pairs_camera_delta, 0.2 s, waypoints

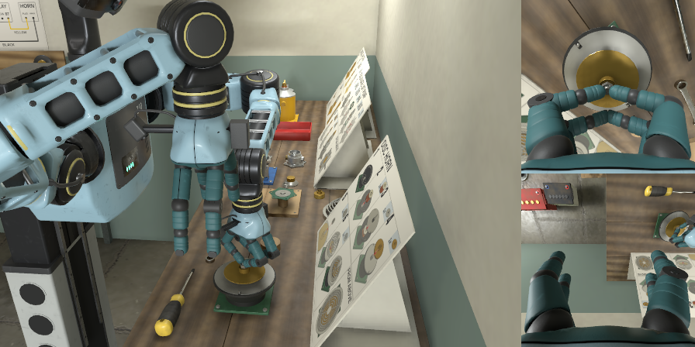R -63 52 602, 3 91 41, 12 -41 90, 112, tips 19 -66 131, 19 66 131, -19 66 131, -19 -66 131. L -21 186 993, 3 91 41, -70 -27 66, 3, tips 19 9 107, 19 -11 107, -19 -5 106, -19 4 107. Base. Camera 644, -3 -91 -41

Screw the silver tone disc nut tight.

R: position x=+0 y=+0 z=+0 rotation rx=-0.1 ry=+0.0 rz=+0.0 thumb thumb_x=+0 thumb_y=+0 thumb_z=+0 index index_x=+0 index_y=+0 index_z=+0 middle middle_x=+0 middle_y=+0 middle_z=+0 ring ring_x=+0 ring_y=+0 ring_z=+0 | L: position x=+8 y=+4 z=-9 rotation rx=+1.7 ry=+37.4 rz=+16.7 grip=-3 thumb thumb_x=+0 thumb_y=-17 thumb_z=-16 index index_x=+0 index_y=+22 index_z=-24 middle middle_x=+0 middle_y=+21 middle_z=-25 ring ring_x=+0 ring_y=-21 ring_z=-26 | base forward=+0 left=-1 turn_left=+0.0
